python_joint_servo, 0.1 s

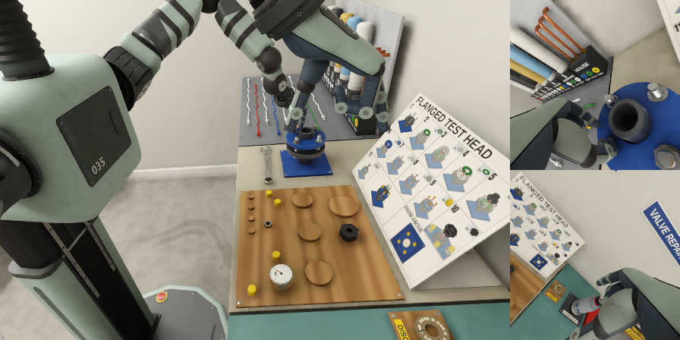R joints 150 21 64 95 71 -20 -18, 509 -105 427, -1 0 -100, 100 1 -1, 61, tips 13 -11 103, 13 89 104, 5 37 62, -9 34 56. L joints 138 45 4 106 42 18 9, 473 475 119, 1 -1 -100, -60 -80 0, 20, tips 16 -16 105, 13 -60 105, 6 -37 62, -8 -33 55. Torso joints 738. Base. Camera 464 -389 573, -14 79 -59, 99 13 -6
right.servo_j([2.612, 0.369, 1.125, 1.656, 1.244, -0.345, -0.316])
right.gripper.move(0.061)
right.move_thumb(0.013, -0.011, 0.103)
right.move_index(0.013, 0.089, 0.104)
right.move_middle(0.005, 0.037, 0.062)
right.move_ring(-0.009, 0.034, 0.056)
left.servo_j([2.415, 0.780, 0.062, 1.859, 0.724, 0.307, 0.150])
left.gripper.move(0.020)
left.move_thumb(0.016, -0.016, 0.105)
left.move_index(0.013, -0.060, 0.105)
left.move_middle(0.006, -0.037, 0.062)
left.move_ring(-0.008, -0.033, 0.055)
torso.move(0.738)
base.move(0.000, 0.000, 0.000)

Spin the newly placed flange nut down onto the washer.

right.servo_j([2.611, 0.367, 1.125, 1.655, 1.245, -0.346, -0.316])
right.move_index(0.013, 0.088, 0.104)
right.move_ring(-0.008, 0.034, 0.056)
left.servo_j([2.479, 0.837, 0.018, 1.915, 0.738, 0.350, 0.117])
left.gripper.move(0.018)
left.move_thumb(0.012, -0.018, 0.104)
left.move_index(0.012, -0.060, 0.105)
left.move_ring(-0.008, -0.034, 0.055)
